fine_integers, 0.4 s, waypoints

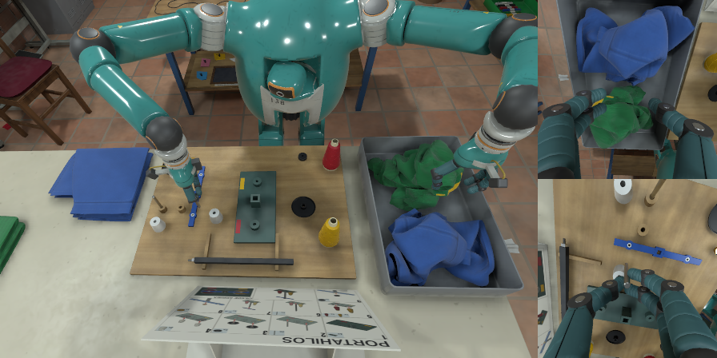R 474 -268 956, 1 -1 -100, -96 -28 -1, 0, tips 0 -9 145, 12 8 147, -12 3 145. L 499 369 1036, -1 0 -100, 0 -100 0, 58, tips 0 38 145, 12 -37 147, -12 -37 147. Base. Camera 877 -9 1622, -56 -7 -83, -4 100 -6
47387,-26767,95633,-25093,18844,-212,0,0,-928,14518,1151,825,14702,-1151,280,14493,49946,36925,103573,-31409,-22,82,5794,0,3822,14520,1152,-3682,14671,-1152,-3682,14671,0,0,0

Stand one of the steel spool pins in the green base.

50561,-13544,95747,-25076,18826,-223,0,0,-543,14358,1152,225,14501,-1152,242,14484,49928,36928,103705,-31414,-19,49,5819,0,3817,14516,1152,-3720,14675,-1152,-3720,14675,-13,-8,0
